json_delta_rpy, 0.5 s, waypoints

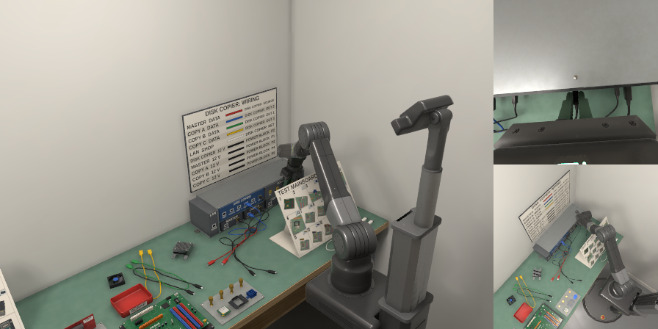R 708 -325 105, 35 -1 -94, 0 -100 1, 10. Base. Camera -664 1062 1189, 69 -57 -44, -65 -76 -4

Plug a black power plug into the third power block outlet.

{"arm": {"position": {"x": 0.5, "y": 1.3, "z": 0.9}, "rotation": {"roll": 0.1, "pitch": 0.1, "yaw": 0.0}, "grip": 0.18}, "base": {"forward": -0.4, "left": 0.1, "turn_left": 0.0}}
